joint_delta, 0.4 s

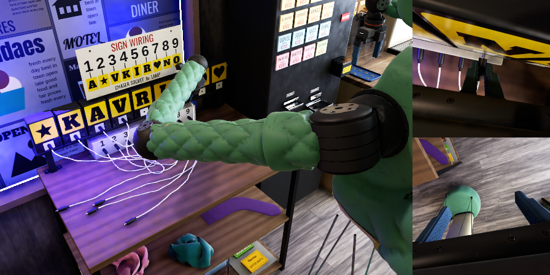R joints 83 82 -70 136 -81 100 -126, 508 -402 366, 0 0 -100, 0 -100 0, 110. L joints 68 30 -72 84 50 -79 55, 971 132 141, 42 3 -91, 7 -100 0, 12. Torso joints 718. Base. Camera -305 800 928, 71 -42 -57, -53 -85 -2

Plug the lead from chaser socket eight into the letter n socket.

R500499500499500500500500 L503492502480501505489488 B500500500
